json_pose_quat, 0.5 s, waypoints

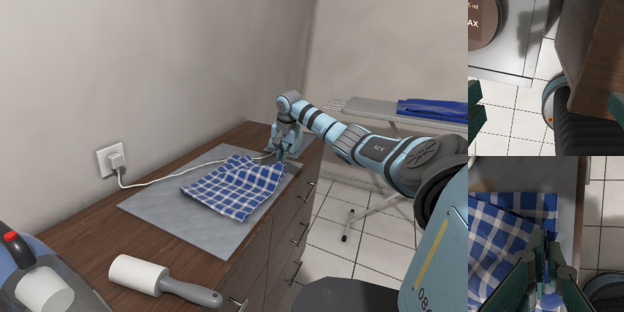R 322 -686 99, 4 -28 -96, -98 19 -9, 3. L 554 212 110, 0 0 -100, 0 -100 0, 120. Camera 229 183 512, 27 -86 -43, -95 -31 2
{"right": {"position": [0.322, -0.686, 0.099], "rotation": [0.075, 0.626, -0.766, 0.123], "gripper": 0.003}, "left": {"position": [0.554, 0.212, 0.110], "rotation": [0.001, -1.000, 0.000, 0.001], "gripper": 0.120}}

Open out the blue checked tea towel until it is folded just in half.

{"right": {"position": [0.327, -0.675, 0.114], "rotation": [0.075, 0.656, -0.740, 0.130], "gripper": 0.000}, "left": {"position": [0.558, 0.211, 0.114], "rotation": [-0.001, -1.000, 0.000, -0.021]}}
